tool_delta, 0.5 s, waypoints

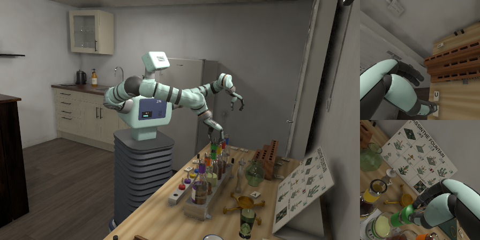R 183 361 1013, 1 100 0, 91 -1 -42, 10, tips 13 27 105, 18 51 105, 4 48 103. L 382 287 1468, 0 100 0, -97 0 -23, 44, tips 13 -11 105, 18 -68 105, 3 -68 106. Base. Camera 1448, 2 25 97, 100 -6 0

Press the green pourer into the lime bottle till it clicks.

R498502517501499501507t500498501i500502501m499508503 L500501500500500500501t500500500i500500500m500500500 B500500501
